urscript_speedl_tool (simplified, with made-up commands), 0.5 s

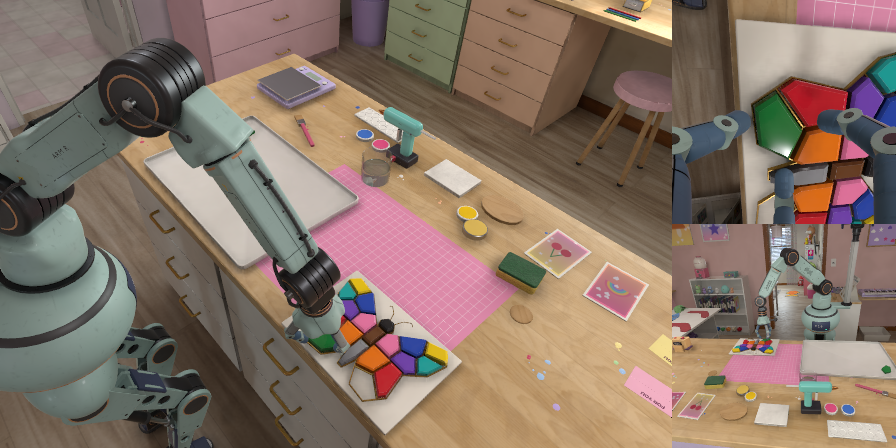R -5 841 523, 9 98 20, 96 -13 23, 63, tips 0 -39 146, 34 20 147, -34 20 146. Base. Camera 891, 2 71 70, 100 -2 0

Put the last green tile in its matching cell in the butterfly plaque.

speedl(in_tool([0.219, -0.020, 0.019, 0.00, -0.08, 0.22]), a=5)
rq_move(142)
set_thumb([0.000, 0.000, 0.000])
set_index([0.000, 0.000, 0.000])
set_middle([0.000, 0.000, 0.000])
set_base([0.000, 0.000, 0.000])
